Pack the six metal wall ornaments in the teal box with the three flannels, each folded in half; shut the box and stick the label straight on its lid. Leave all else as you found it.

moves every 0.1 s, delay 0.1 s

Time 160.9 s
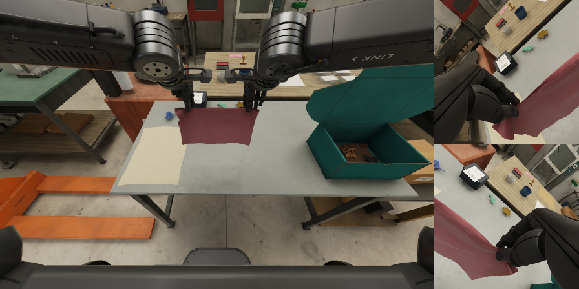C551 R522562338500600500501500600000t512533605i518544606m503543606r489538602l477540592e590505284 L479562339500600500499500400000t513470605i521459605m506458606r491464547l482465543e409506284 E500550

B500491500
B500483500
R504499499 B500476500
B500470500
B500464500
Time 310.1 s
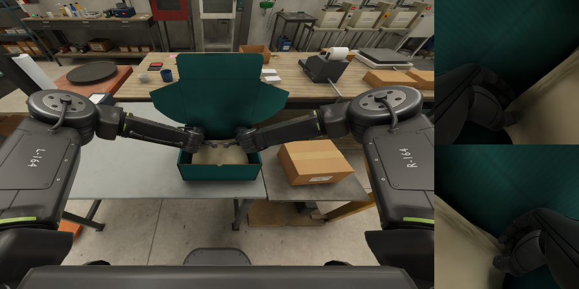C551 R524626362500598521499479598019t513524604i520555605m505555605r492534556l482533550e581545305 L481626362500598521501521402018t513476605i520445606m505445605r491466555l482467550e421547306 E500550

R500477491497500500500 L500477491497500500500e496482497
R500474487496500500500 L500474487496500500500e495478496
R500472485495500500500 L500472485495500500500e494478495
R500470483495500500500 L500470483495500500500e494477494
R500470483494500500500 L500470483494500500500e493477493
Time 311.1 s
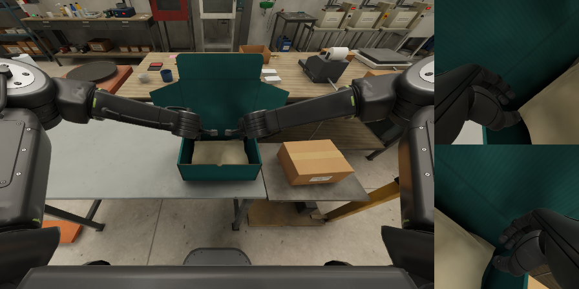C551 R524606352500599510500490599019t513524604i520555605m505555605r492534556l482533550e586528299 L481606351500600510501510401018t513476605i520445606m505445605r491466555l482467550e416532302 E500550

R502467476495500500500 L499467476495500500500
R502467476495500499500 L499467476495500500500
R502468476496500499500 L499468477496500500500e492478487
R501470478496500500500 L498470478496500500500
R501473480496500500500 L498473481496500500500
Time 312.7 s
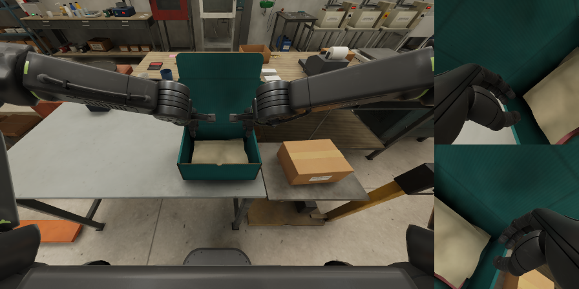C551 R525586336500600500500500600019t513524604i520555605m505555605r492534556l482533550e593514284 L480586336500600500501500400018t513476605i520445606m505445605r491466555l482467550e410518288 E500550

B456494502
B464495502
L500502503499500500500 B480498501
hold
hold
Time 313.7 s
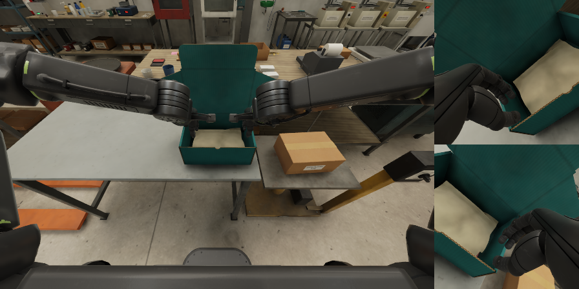C551 R525585336500600500500500600019t513524604i520555605m505555605r492534556l482533550e593515289 L480585336500600500501500400018t513476605i520445606m505445605r491466555l482467550e410518293 E500550

hold
hold
hold
hold
R502497500t500498500i500503500m500503500 L498497500t500502500i500499500m500499500
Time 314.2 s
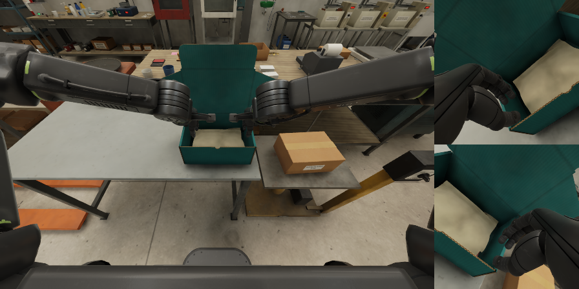C551 R525585337500600500500500600019t513524604i520555605m505555605r492534556l482533550e593515289 L480585336500600500501500400018t513476605i520445606m505445605r491466555l482467550e410518293 E500550

R505496504500501501500t500493500i500507500m500507500 L494496504500500499500t500507500i500493500m500493500
R509492510500501503500 L489492510500499497500
R514488515500502504500 L483488515500499496500
R518483519501502505500 L478483519500498495500
R522480522501502506500 L474480523501498494500
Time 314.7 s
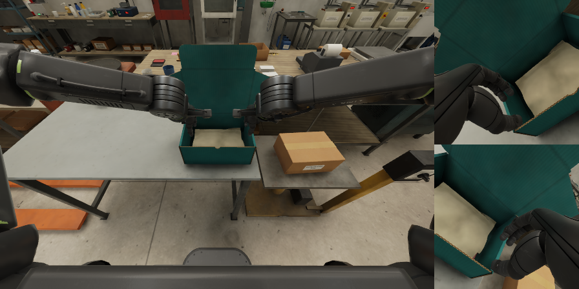C551 R528583340497600500501500600032t512517604i520561605m505561605r492534556l482533550e596516287 L477583340503600500502500400031t513482605i520438606m505439605r491466555l482467550e405519291 E500550

R524478524501502506500 L471478525501498494500
R525477526500503507500 L470478527501498493500
R525477527501503507500 L469478527501498493500
R525477527501503507500 L469478527501497493500e485504488
R526478527501503507500 L470477526501497493500e488502489
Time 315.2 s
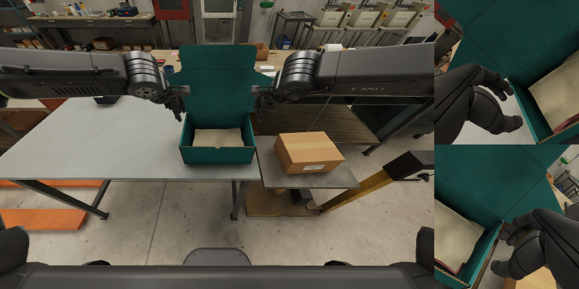C551 R535575349490599500504500600032t512517604i520561605m505562605r492534556l482533550e602518283 L467576349511599500504500400032t513483605i520438606m505438605r491466555l482467550e398521286 E500550

R526478526501503507500 L470477526501497494500
R526478526501503506500 L470477527501498494500
R525478526501503506500 L470479527500498493500
R524480526501503506500 L471481527501498493500
R523484526501502507500 L473485527501497493500
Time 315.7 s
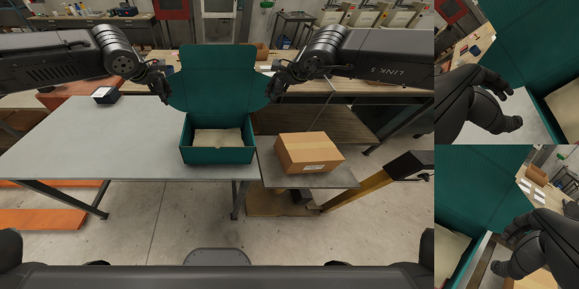C551 R545567360481598502508500600032t512517604i520561605m505562605r492534556l482533550e605520281 L456567360520598501507500400032t513483605i520438606m505438605r491466555l482467550e394523283 E500550

R521489527501502506500e498504505 L476488527501497494500
R521493527501503506500 L479492527501497494500
R520496527501503506500 L480496527501497494500
R519498527501503506500 L481498528501497494500
R518498527501503506500 L482499528501497494500
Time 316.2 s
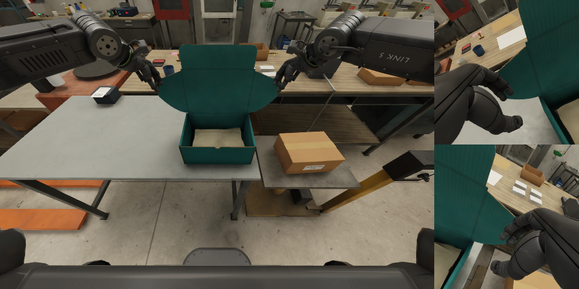C551 R553562371473596503511500599032t512517604i520561605m505562605r492534556l482533550e605522282 L447563371528596502511499401032t513483605i520438606m505438605r491466555l482467550e393525283 E500550

R518499528501503506500 L482499528502497495500
R518499527502503506500 L482499527502497495500
R518500527502503506500 L482499527502497494500e511506513
R517499527502503506500 L483499527501497494500
R517500526501503505500 L484500526501497494500
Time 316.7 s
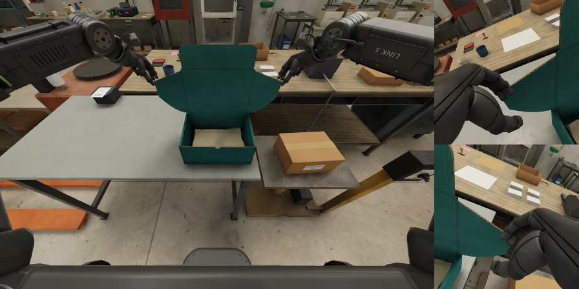C551 R560562383464593505515500599032t512517604i520561605m505562605r492534556l482533550e602526288 L439562383536593505515500401032t513483605i520438606m505438605r491466555l482467550e397529288 E500550

R514502523501503505500 L486502523501498495500
R510505519 L490504519501498496500
R505508513501502503500 L495508513
R500510508 L500511507
R497513503 L504513503
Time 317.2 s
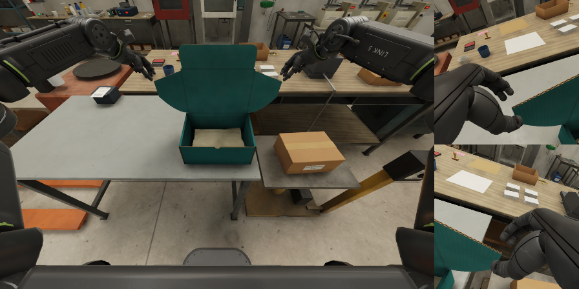C551 R565564391459591507518501598032t512517604i520561605m505562605r492534556l482533550e598530292 L435564392542591506517499401032t513483605i520438606m505438605r491466555l482467550e401532293 E500550

R494514501 L506514501
R493515500 L507515500
R492516500 L508516500
R493515500 L508515500
R493513499 L507513500
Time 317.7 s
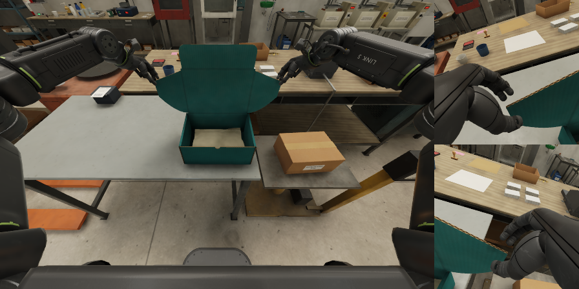C551 R563569393459591507518500598032t512517604i520561605m505562605r492534556l482533550e598532293 L437569393542591507517499402032t513483605i520438606m505438605r491466555l482467550e401534294 E500550

R495510499 L505510499
R496507499 L503507499
hold
hold
hold
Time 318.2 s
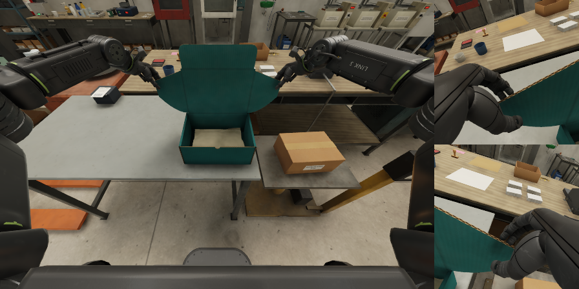C551 R561573393459591507518500598032t512517604i520561605m505562605r492534556l482533550e597533294 L439573393542591507517499402032t513483605i520438606m505438605r491466555l482467550e402536294 E500550

hold
Rt500503500i500498500m500498500 Lt500496500i500504500m500503500
Rt500505500i500496500m500495500 Lt500494500i500506500m500505500
Ri500496500 Li500506500
Rt500504500i500496500m500495500 Lt500495500i500506500m500505500
Rt500503500i500496500m500495500 Lt500496500i500506500m500505500
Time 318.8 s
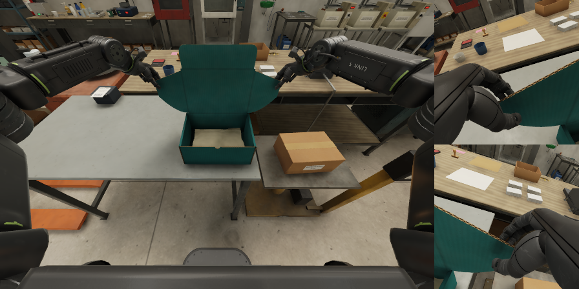C551 R561573393459591507518500598025t513521604i520558605m505558605r492534556l482533550e597533294 L439573393542591507517499402023t513478605i520443606m505442605r491466555l482467550e402536294 E500550

Rt500503500i500496500m500495500 L501499498t500496500i500506500m500505500
Rt500503500i500496500m500495500 Lt500496500i500506500m500505500
Rt500503500i500496500m500495500 Lt500495500i500506500m500505500
Rt500503500i500496500m500495500 Lt500495500i500506500m500505500
Rt500504500i500496500m500495500 Lt500495500i500506500m500505500
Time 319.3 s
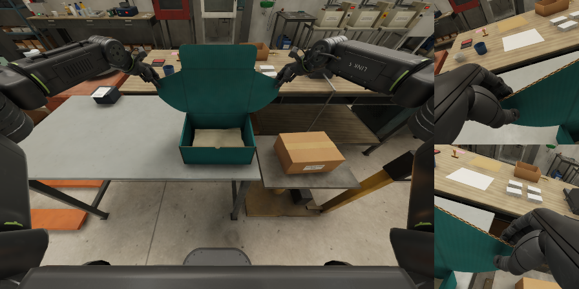C551 R561573393459591507518500598013t513525604i520552605m505550605r492534556l482533550e597533294 L439573393542591507517499402007t513471605i520453606m505451605r491466555l482467550e402536294 E500550

Rt500504500i500495500m500495500 Lt500495500m500505500
Rt500504500i500495500m500495500 Lt500495500m500505500
Rt500504500i500495500m500496500 Lt500496499i499503499m500501499
Rt500502500i500495500m500499500 Lt501492497i498505498m500503498r500500499l501500498
Rt500503499i500499499m500498498 Lt501487494i498507497m500505496r500500497
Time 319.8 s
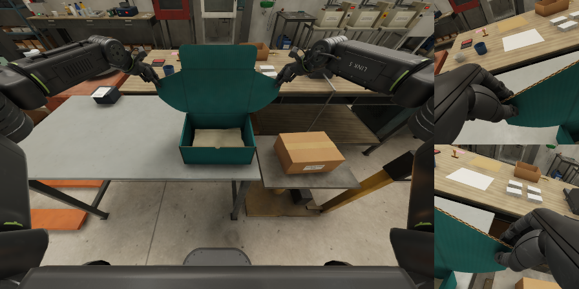C551 R561573393459591507518500598003t513530605i520545605m505544606r492534556l482533550e597533294 L439573393542591507517499402000t513468605i520457606m505454606r491466555l482467550e402536294 E500550

Rt501507497i499498498m500496497r500500498l500500499
Rt501511496i499497498m499493497l500500498 Lt501487495i498508497m499506497l501500498
Rm499494497r500500497 Lr500500498l501500498
Rl501500498 Lr500500498
Rt501510497m500493497r500500498l501500498 Lt502487496r500500498l500500498
Rr500500498
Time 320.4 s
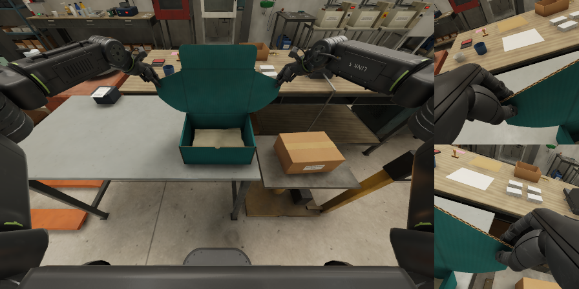C551 R561573393459591507518500598000t513531604i519542604m505544605r492534553l482533548e597533294 L439573393542591507517499402000t513467604i521458606m505455605r492466551l483467547e402536294 E500550

Rr500500498l500500498 Lr500500498l500500498
hold
Rr500500498l500500498
Lt502487495r500499498l500499499
hold
Rr500501498l500501499
hold
R499499498
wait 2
Rt502510497m498493496r499501499l500501499
hold
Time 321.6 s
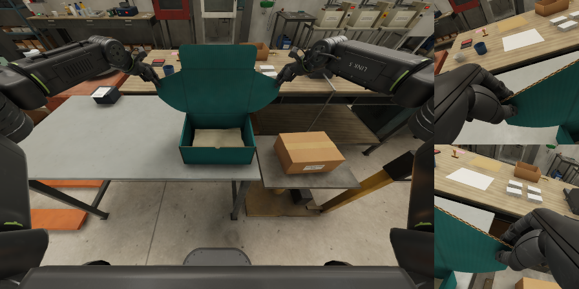C551 R561573393459591507518500598000t513531604i519542604m506544606r492535548l482534544e597533294 L439573393542591507517499402000t513467605i521458606m505455605r492466548l482466544e402536294 E500550

hold
R500499495500501500500 L500499496501498500500
R500499492500502500500e502495497 L501499493500497500500
R500499488500505500500e504491495 L502499489500495500500
R500499485500507500500 L504498485500493500500
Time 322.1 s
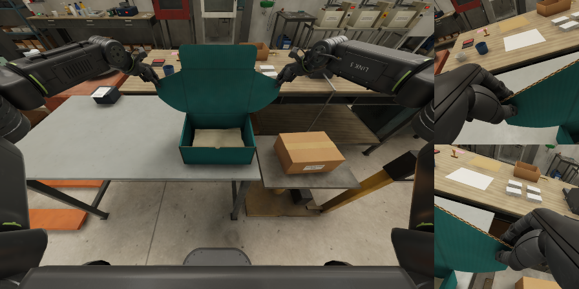C551 R561573392459591508519500598000t513531604i519542604m505544605r491535547l482535543e598533293 L439573392541591508519500402000t513467605i521458606m505455605r492466548l482466544e401535294 E500550

R499499483499508500500 L505498483500492500500e494488492
R498499482499509500500 L505498481499491500500
R496499482499509500500 L506498481499491500500
R495499482499509500500 L506498481499491500500
R493499482499509500500 L508498482499491500500
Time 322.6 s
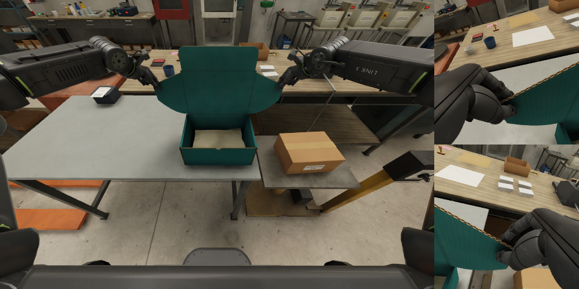C551 R560573386460591512531501595000t512532604i519542604m504544605r491535547l482535543e602527288 L440573386540591512531499405000t511467604i521458606m505454605r492466548l482466544e397530289 E500550

R491499482499509500500 L509499483499491500500t505487495r500499499l500499499
R490499483498509500500 L510499483499491500500
R489499483498509500500 L511499483499492500500
R489500484498509500500t504509497i499495498m500494497r500501500 L512499484498492500500
R489500485499509500500 L513499485498492500500
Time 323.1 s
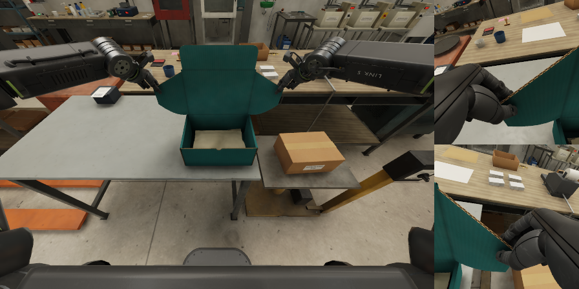C551 R558573380462591515541503591000t512532604i520544605m504543605r491535547l482535543e603525286 L443573381538591515542498409000t512467604i521456606m505456605r492465547l482465543e396528287 E500550

R488500486499508500500e497497501 L513499486498491500500i497510496m500503498r500499500l500499500e506490501
R488500486499508500500e497499502 L514500486499491500500
R487500487499509500500t502510496m500497498e496499503 L514500486499491500500
R487501487499509500500 L514500487499492500500m500501500
R488500489499508500500 L513500489499493500500
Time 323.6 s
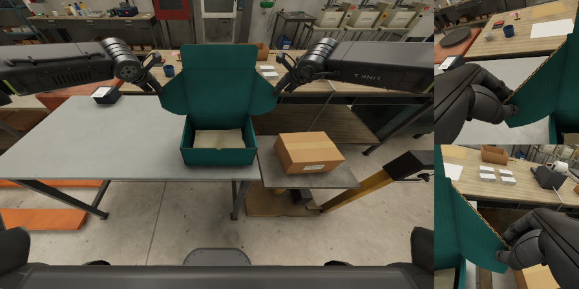C551 R553573375464591519553504585000t514532604i520544605m505542604r491536547l482535543e602522286 L447573375536591519553496416000t514468605i522456606m505457604r492464547l481464543e397524287 E500550

R490500492499506500500 L511500492499494500500
R494500495t500510497m500498500 Lt501486495m500503499
L505500497
R498501498
Ri498492497
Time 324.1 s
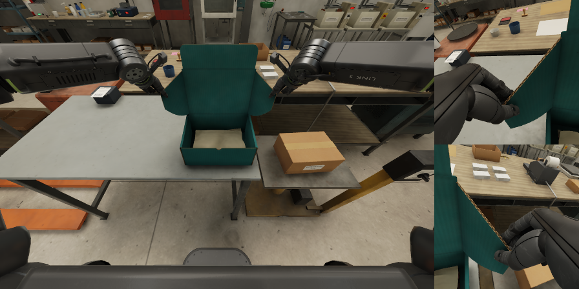C551 R551573373465592520558504582000t514531604i520545605m505541605r491536547l482535543e601521286 L450573373535591520558495419000t515468605i522456606m505459604r492464547l481464543e399523287 E500550

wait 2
R498500498499500500500 L504499498499500500500
R497500496498501500500 L506499496499499500500
R496500494498502500500 L509499494498498500500
R494499492498503499500 L512498492498497500500t499485495
R492499490498505499500t499510496i498493497m501500500 L514498490498496500500
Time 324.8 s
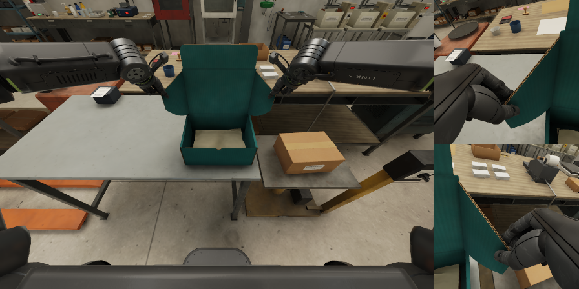C551 R551573372465592519559505581000t514531604i520545605m505541605r491536547l482535543e601521286 L450573373535592520559495420000t515468605i522456606m505459604r492464547l481464543e399523288 E500550

R489499490498506500500 L515498489498495500500
R487500490499507500500 L515499490499494500500i495512495m500499500
R486500490500507500500 L515499490500493500500m500501499
R486500491500507500500 L516500491500493500500
R485500491500507500500 L516500491500493500500t499486494i497512495
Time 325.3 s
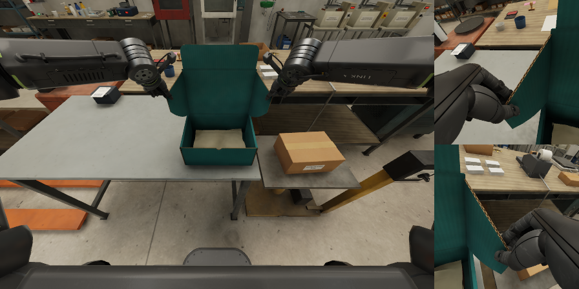C551 R546573369467592521566506575000t514531604i519545605m506542605r491536547l482535543e598519287 L456573369533592521566493425000t515469605i520454607m505459603r492464547l481464543e403520289 E500550

R484500492500507500500 L517500492500493500500
R484501493500507500500t498510497m499496498 L517500493500493500500
R483501494500507500500 L517500494500493500500e518493509
R483501494500508501500 L517500494500493499500
R483501495500508501500 L518500495500493499500
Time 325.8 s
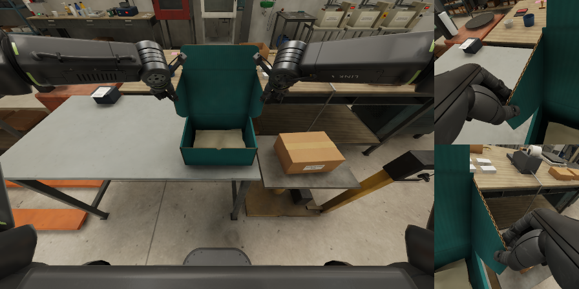C551 R542573367470592524573506569000t515530605i519546605m505540604r491536547l482535543e594517290 L461573367531592525573494432000t516469605i520454606m505460603r492464547l481464543e407519292 E500550

R483501496500507501500t496511496m500499499 L518500496500493499500t496485495i497512496e521492508
R485501497499506501500 L516500497499494499500e521490507
R487501497499504501500 L513500497499496499500e518490504
Rt494511496m500501500 L509501498e512493503
hold
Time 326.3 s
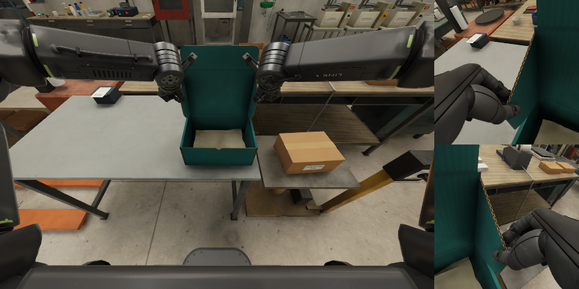C551 R536574366472592528580506560001t516530605i519548606m505539604r491536547l482535543e587515293 L466574366528592528580494440000t517469605i519452607m505460603r492464547l481464543e415515294 E500550

Lt494486495i499513496
Rt493510496m500498499 L502500499500501499500
hold
Lt492485495
hold
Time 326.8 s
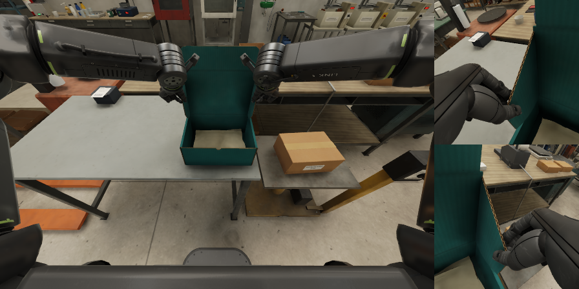C551 R535574366472592528580506559001t516530605i519548606m505539603r491536547l482535543e587515293 L467574366528592528581494441001t518470605i521453607m505460603r492464547l481464543e416514294 E500550

hold
R498502497500499501500 L503501498
R498503496501499501500 L503502496501502499500
R499505493502499501500 L503504493502502499500
R499507490503498501500 L503506490503502499500t491484494i497511496
R499509488503498501500 L503508489503502499500
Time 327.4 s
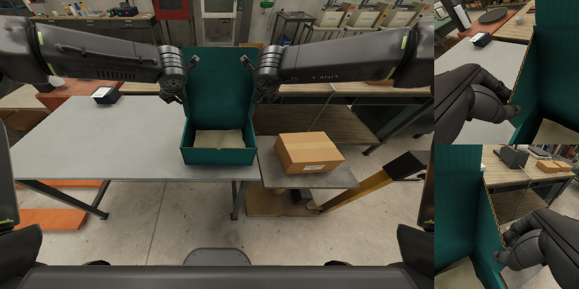C551 R535575364473591530581505559002t516529605i519548606m505539603r491536547l482535543e588516293 L467575365527591530581495442001t517470605i521453607m505460603r492464547l481464543e415514294 E500550

R499510488503498501500t493511496i500491497m499500500 L503509488503503499500
R499510488503498501500 L503509488503502499500
R499510488503498501500m500499499 L502510488503502499500
R499511489503498501500 L502510488503502499500
R499511490503498500500 L501510489503502499500
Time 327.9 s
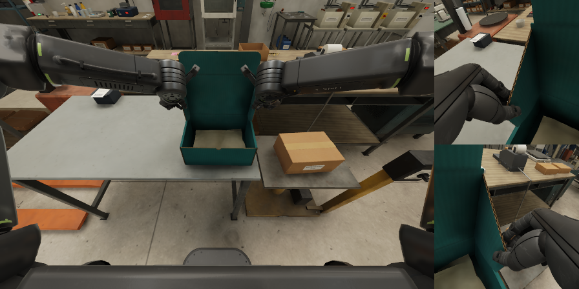C551 R536578361472590534580502559002t516529605i520548606m505539603r491536547l482535543e589516292 L467578361527590534581498441001t516470605i520453607m505460603r492464547l481464543e414515294 E500550

R499512490503498500500 L501511489503502499500
R499512490503498500500e502503500 L501511489503502499500
R499512490503499501500 L501512489503502499500
R499513490503499501500 L502512490503502499500
R500513491503498501500 L502512490503502499500
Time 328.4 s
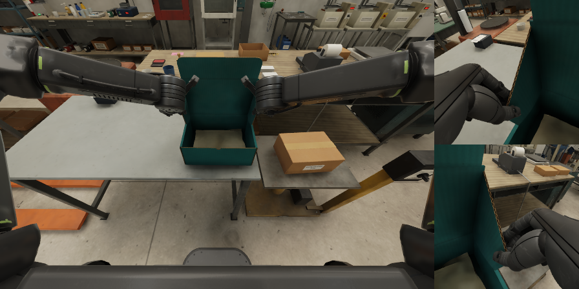C551 R536582357473588539580499559002t515529605i520548606m505538602r491536547l482535543e591517292 L467582358527588539581501441001t516470605i520453607m505460603r492464547l481464543e412516294 E500550

R500513491503498501500 L501513491503502499500e499503501
R500513492502498500500m500500501 L501513491e499505502
R500513492502499500500 L501513491502502500500e499504502
R500512494502499500500 L501512493502502500500e498505502
R500510495 L500510495
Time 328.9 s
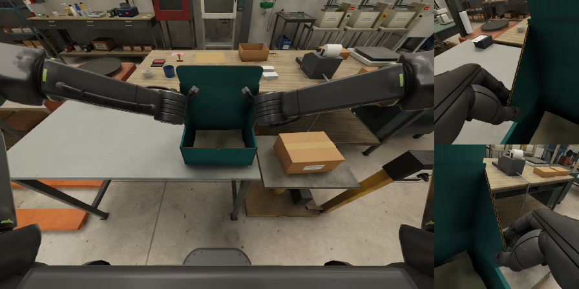C551 R536586354472586543580496559002t514529605i520548606m505539603r491536547l482535543e592519293 L467586355528586543581504441002t515471605i520453607m505460603r492464547l481464543e412517295 E500550

L501507497
L501505498
R499503500
hold
hold
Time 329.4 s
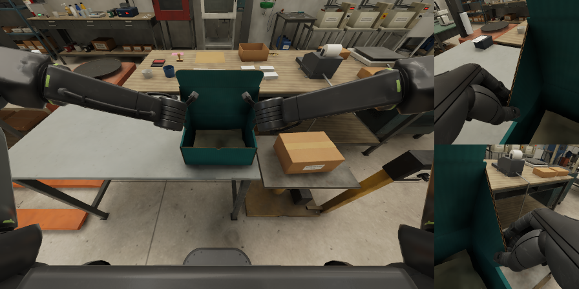C551 R536588353472585544580495559002t514529605i520548606m505539604r491536547l482535543e592520293 L466587354528585545581505441002t514471605i521453607m505460603r492464547l481464543e412518295 E500550

hold
R499503499500498500500 L502503499500502499500
R499506498501498500500 L501506498
R499509496502497500500 L501509496501503500500
R499512495502497500500 L501512495502504500500
R500513494502496500500 L502514494503504500500
R500514494503496500500t495511496m500499498 L502514494503504500500
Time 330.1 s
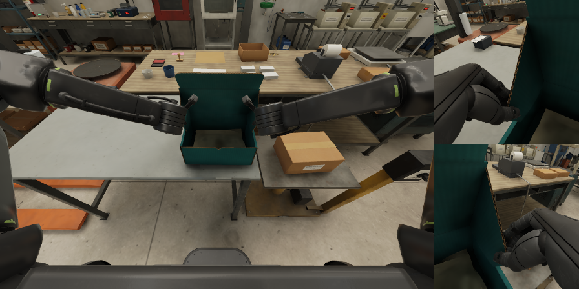C551 R537589352472584546580494560003t514529605i520548606m505539604r491536547l482535543e592521294 L466589353528584546580506440002t514471606i521453607m505460603r492464547l481464543e411519295 E500550

R500514495503496500500 L501515494503504500500
R500515495503496500500 L501515495502504500500
R500515495503496500500t495512496i498490496m500500501 L501516495502504500500
R500515495503496500500 L501515495503504500500
R500515495503497500500 L501516495503504500500
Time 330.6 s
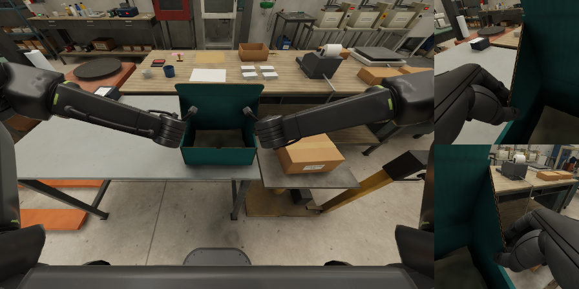C551 R537594350471582549578491562003t514528605i520548606m505538602r491536547l482535543e594525294 L466594351530582549578509438003t514472606i521453607m505460603r492464547l481464543e410523297 E500550

R500516496503497500500 L501516496503504500500
R500516496503496500500e499509504 L501516496503504500500e496517504
R500515497 L502515496502504500500e493518503
R500513497502496500500 L502513497502504500500e492520502
R500511498 L501511498e492518501
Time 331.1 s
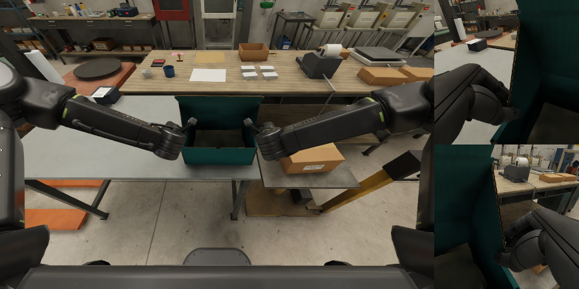C551 R537599349469580552576488564004t513528605i520549606m505539604r491536547l482535543e594528296 L466599349531579552576512437003t514472606i521453607m505460603r492464547l481464543e409528298 E500550

R499508499501498500500t496512496m499499499
L501504499500503500500
R499503500
L502501500
hold
